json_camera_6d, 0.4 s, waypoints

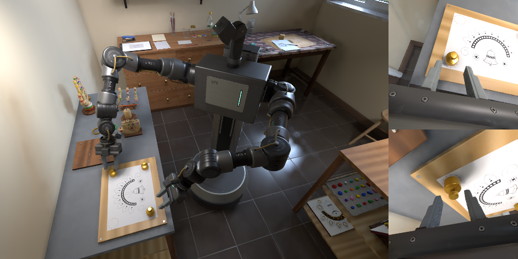R -413 185 968, -1 95 30, 100 1 1, 42. L -140 296 812, -68 65 34, -30 -67 68, 42. Base. Camera 883, 1 -71 -70
{"right": {"position": [-0.413, 0.185, 0.968], "rotation": [-0.006, -0.298, 0.955, 1.000, 0.010, 0.009], "gripper": 0.042}, "left": {"position": [-0.140, 0.296, 0.812], "rotation": [-0.667, -0.360, -0.652, -0.300, -0.672, 0.677], "gripper": 0.042}, "base": [0.000, 0.000, 0.000]}

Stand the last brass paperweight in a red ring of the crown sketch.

{"right": {"position": [-0.458, 0.026, 0.985], "rotation": [0.208, -0.315, 0.926, 0.967, 0.209, -0.146], "gripper": 0.042}, "left": {"position": [-0.139, 0.295, 0.812], "rotation": [-0.667, -0.361, -0.652, -0.300, -0.672, 0.678], "gripper": 0.042}, "base": [0.000, 0.000, 0.000]}
